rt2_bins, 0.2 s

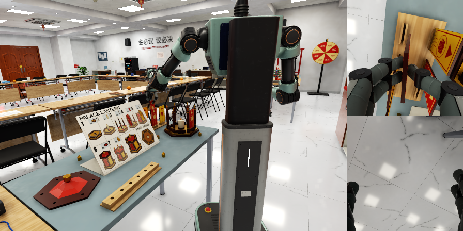R 454 -320 828, 0 0 -100, 0 100 0, 126, tips 0 -75 146, 12 74 147, -12 74 147. L 541 501 934, 2 5 -100, -43 -90 -5, 0, tips 0 10 145, 12 -7 146, -12 -8 146. Base. Camera -947 324 1249, 96 1 -28, 0 -100 -3

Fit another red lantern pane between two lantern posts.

0 128 128 128 128 128 128 0 128 128 128 128 128 128 128 128 128 96 135 136 135 129 156 255 128 128 128 128 128 128 128 128 128 128 128 128
